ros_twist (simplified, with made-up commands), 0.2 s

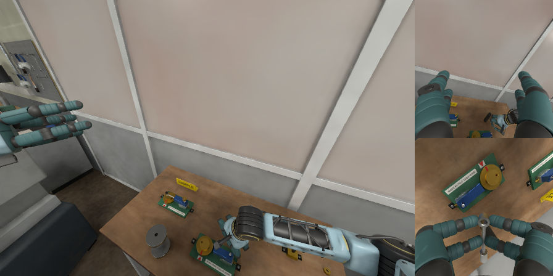R 405 -106 147, 30 11 -95, 85 43 31, 11, tips 19 -13 108, 19 14 108, -19 8 108, -19 -9 108. L 428 258 620, 74 -67 -7, -59 -70 40, 112, tips 19 66 131, 19 -66 131, -19 -66 131, -19 66 131. Base. Camera 143 -5 737, 86 -5 -50, -6 -100 0

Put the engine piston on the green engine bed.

right_twist: {linear: {x: 0.049, y: 0.155, z: -0.038}, angular: {x: 0.27, y: 0.48, z: -1.13}}
right_gripper: {position: 0.000}
right_thumb: {thumb_x: 0.000, thumb_y: 0.000, thumb_z: 0.000}
right_index: {index_x: 0.000, index_y: 0.000, index_z: 0.000}
right_middle: {middle_x: 0.000, middle_y: 0.000, middle_z: 0.000}
right_ring: {ring_x: 0.000, ring_y: 0.000, ring_z: 0.000}
left_twist: {linear: {x: 0.000, y: 0.000, z: 0.000}, angular: {x: 0.00, y: 0.00, z: 0.00}}
left_gripper: {position: 0.112}
left_thumb: {thumb_x: 0.000, thumb_y: 0.000, thumb_z: 0.000}
left_index: {index_x: 0.000, index_y: 0.000, index_z: 0.000}
left_middle: {middle_x: 0.000, middle_y: 0.000, middle_z: 0.000}
left_ring: {ring_x: 0.000, ring_y: 0.000, ring_z: 0.000}
cmd_vel: {linear: {x: 0.000, y: 0.000}, angular: {z: 0.00}}
